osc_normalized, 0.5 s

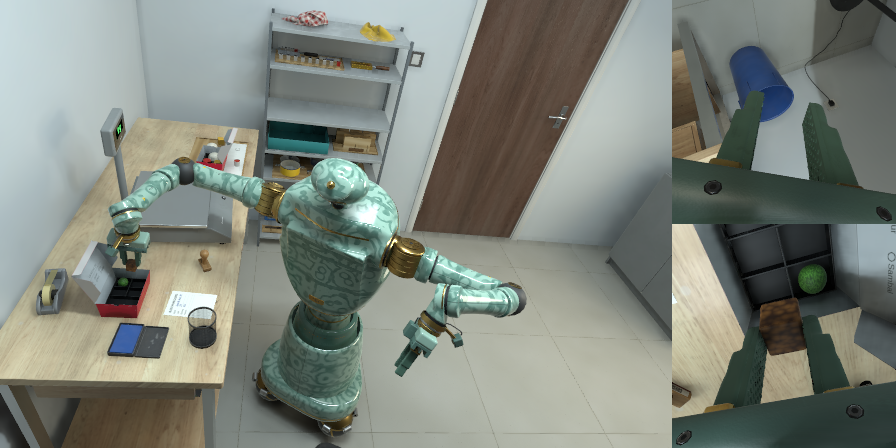R 449 -528 122, -6 -12 -99, 49 -87 7, 29. L 432 358 233, 51 -21 -83, 85 22 47, 31. Base. Camera 1162 382 1157, -75 -27 -60, -44 88 15

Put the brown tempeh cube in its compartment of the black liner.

[-0.027, 0.022, -0.098, 0.104, 0.229, 0.010, 0.50, 0.000, 0.000, 0.000, 0.000, 0.000, 0.000, 0.43, 0.000, 0.000, 0.000]
